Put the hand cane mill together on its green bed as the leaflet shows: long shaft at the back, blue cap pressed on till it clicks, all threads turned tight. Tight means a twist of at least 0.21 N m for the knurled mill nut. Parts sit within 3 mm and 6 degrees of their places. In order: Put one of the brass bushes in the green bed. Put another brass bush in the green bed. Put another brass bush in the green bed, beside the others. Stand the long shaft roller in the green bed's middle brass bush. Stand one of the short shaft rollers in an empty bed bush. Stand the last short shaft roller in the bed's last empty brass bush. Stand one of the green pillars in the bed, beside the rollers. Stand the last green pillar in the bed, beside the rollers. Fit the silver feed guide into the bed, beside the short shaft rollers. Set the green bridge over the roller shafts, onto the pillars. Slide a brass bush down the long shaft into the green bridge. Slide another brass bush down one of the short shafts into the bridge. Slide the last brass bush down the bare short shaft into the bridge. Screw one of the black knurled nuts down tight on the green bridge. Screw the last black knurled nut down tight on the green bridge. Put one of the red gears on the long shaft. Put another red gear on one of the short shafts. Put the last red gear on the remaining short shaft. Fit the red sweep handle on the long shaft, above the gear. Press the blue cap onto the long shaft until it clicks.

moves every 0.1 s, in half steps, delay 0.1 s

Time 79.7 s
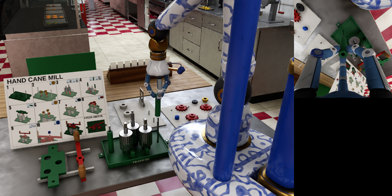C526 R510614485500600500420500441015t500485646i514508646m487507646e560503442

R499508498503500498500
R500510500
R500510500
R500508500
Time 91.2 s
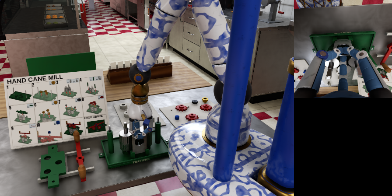C526 R493644460497600503403496524000t500494646i505502646m491506647e534510450

R499510498
R500510500
R500508500
R500508500
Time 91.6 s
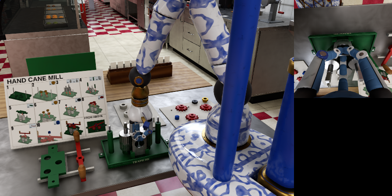C526 R492646460497600504403496524000t500494646i505502646m491506647e532511450

R500508500
R500508500
hold
hold
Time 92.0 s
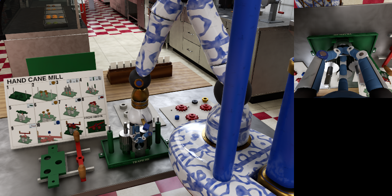C526 R492648460497600503403496524000t500494646i505502646m491506647e530512451

hold
R500500500t500512493i483491489m517490489
Rt500500499i499500500m501500500
Rt500499500i501500500m499500500
Rt500499500i501501500m499501500
Rt500499499i501501499m499501499
Rt500498499i502501499m499501499
Rt500492500i508505500m494503499
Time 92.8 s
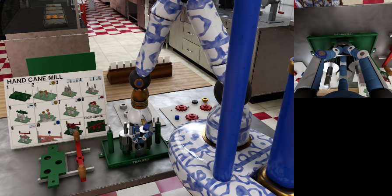C526 R492648460497600504403496524005t500491646i508503647m488507648e530512451

Ri508506500m494503499
Rt500494501m496502500
Rm499500500
R500492500m501499500
